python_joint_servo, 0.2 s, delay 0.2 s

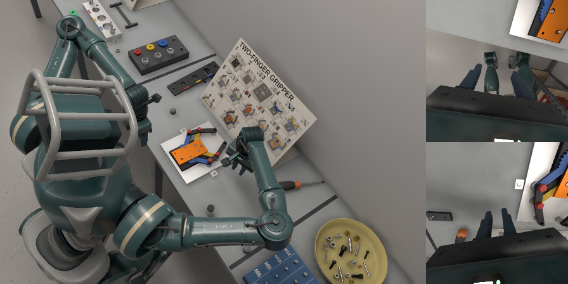R joints 110 52 -110 107 -80 82 50, 446 -241 875, 0 1 -100, -3 100 1, 21. L joints 110 33 -95 132 -74 83 -98, 286 83 906, 0 0 -100, -26 -97 0, 65. Torso joints 279. Base. Camera -166 -463 1995, 47 27 -84, 65 -75 13
right.servo_j([1.915, 0.913, -1.918, 1.860, -1.389, 1.439, 0.873])
right.gripper.move(0.021)
left.servo_j([1.911, 0.581, -1.658, 2.310, -1.292, 1.455, -1.704])
left.gripper.move(0.065)
torso.move(0.279)
base.move(0.000, 0.000, 0.000)

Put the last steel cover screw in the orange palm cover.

right.servo_j([1.948, 1.146, -1.954, 1.780, -1.434, 1.505, 0.594])
left.servo_j([1.913, 0.580, -1.657, 2.309, -1.289, 1.457, -1.704])
torso.move(0.278)
